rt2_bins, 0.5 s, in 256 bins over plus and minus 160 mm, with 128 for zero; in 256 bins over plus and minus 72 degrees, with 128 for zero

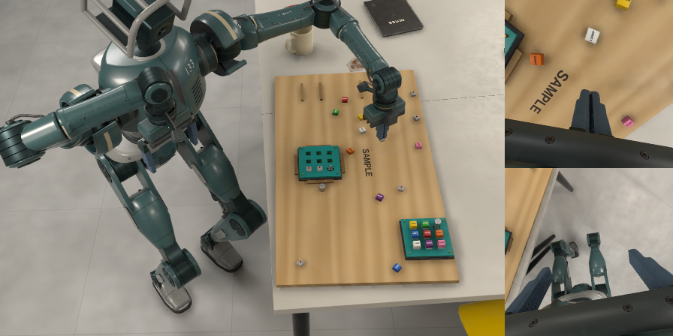R 322 -144 373, 0 0 -100, 0 -100 0, 110. L 445 463 68, 1 0 -100, 25 97 0, 3. Base. Camera 1239 -591 1450, -53 38 -76, 66 75 -8

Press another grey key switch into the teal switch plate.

0 128 128 128 128 128 128 0 77 46 128 128 128 87 255 128 128 128
